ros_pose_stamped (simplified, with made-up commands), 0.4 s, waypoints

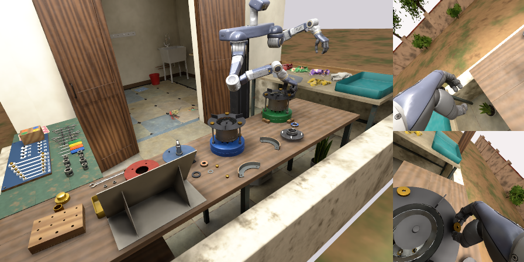R 447 -69 214, 1 0 -100, 50 86 0, 17, tips 13 30 124, 24 61 125, 6 62 125, -10 43 56, -22 42 51. L 370 409 422, 0 0 -100, -100 9 0, 38, tips 15 -20 124, 24 -73 126, 6 -73 126, -10 -40 66, -21 -39 60. Base. Camera 1337 -1450 782, -75 47 -47, 57 81 -9
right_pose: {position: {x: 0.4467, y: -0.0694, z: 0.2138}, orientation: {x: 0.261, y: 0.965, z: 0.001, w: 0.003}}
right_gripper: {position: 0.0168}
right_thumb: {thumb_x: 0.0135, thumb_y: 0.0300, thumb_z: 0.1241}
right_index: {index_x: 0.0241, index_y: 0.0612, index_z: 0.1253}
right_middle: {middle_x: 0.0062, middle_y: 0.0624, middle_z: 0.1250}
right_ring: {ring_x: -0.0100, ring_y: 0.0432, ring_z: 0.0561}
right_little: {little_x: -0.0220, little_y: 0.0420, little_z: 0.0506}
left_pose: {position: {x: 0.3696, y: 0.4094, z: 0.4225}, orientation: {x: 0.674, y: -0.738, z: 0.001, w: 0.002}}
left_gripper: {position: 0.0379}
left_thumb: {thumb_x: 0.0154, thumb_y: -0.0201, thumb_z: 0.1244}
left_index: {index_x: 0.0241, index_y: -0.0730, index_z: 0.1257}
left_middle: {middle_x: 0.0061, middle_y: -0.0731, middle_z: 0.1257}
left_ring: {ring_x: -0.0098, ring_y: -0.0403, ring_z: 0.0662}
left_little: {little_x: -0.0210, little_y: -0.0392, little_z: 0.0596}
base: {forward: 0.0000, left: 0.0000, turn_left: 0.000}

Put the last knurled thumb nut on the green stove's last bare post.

right_pose: {position: {x: 0.4477, y: -0.0693, z: 0.2102}, orientation: {x: 0.261, y: 0.965, z: 0.001, w: 0.003}}
right_gripper: {position: 0.0024}
right_thumb: {thumb_x: 0.0163, thumb_y: 0.0419, thumb_z: 0.1211}
right_index: {index_x: 0.0226, index_y: 0.0541, index_z: 0.1231}
right_middle: {middle_x: 0.0057, middle_y: 0.0561, middle_z: 0.1220}
right_ring: {ring_x: -0.0102, ring_y: 0.0434, ring_z: 0.0560}
right_little: {little_x: -0.0215, little_y: 0.0416, little_z: 0.0509}
left_gripper: {position: 0.0389}
left_thumb: {thumb_x: 0.0152, thumb_y: -0.0200, thumb_z: 0.1243}
left_index: {index_x: 0.0242, index_y: -0.0729, index_z: 0.1258}
left_middle: {middle_x: 0.0061, middle_y: -0.0730, middle_z: 0.1257}
left_ring: {ring_x: -0.0099, ring_y: -0.0399, ring_z: 0.0659}
left_little: {little_x: -0.0216, little_y: -0.0392, little_z: 0.0598}
base: {forward: 0.0000, left: 0.0004, turn_left: 0.000}
